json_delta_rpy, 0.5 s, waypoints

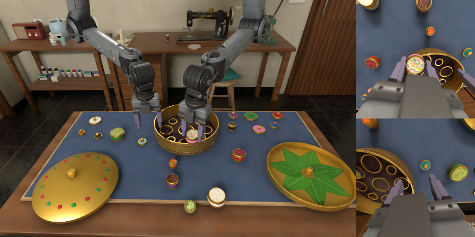R 162 -79 92, 0 1 -100, 11 -99 -1, 70. L 245 87 111, 6 -6 -100, -46 -89 2, 49. Base. Camera 793 73 596, -80 -5 -60, -4 100 -3

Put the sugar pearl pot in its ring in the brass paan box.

{"right": {"position": {"x": -11.1, "y": -144.4, "z": -22.3}, "rotation": {"roll": -0.3, "pitch": -0.1, "yaw": -6.6}}, "left": {"position": {"x": -127.7, "y": -106.3, "z": -8.4}, "rotation": {"roll": -2.5, "pitch": -7.4, "yaw": -17.0}, "grip": 0.41}, "base": {"forward": -0.2, "left": 0.1, "turn_left": 0.0}}
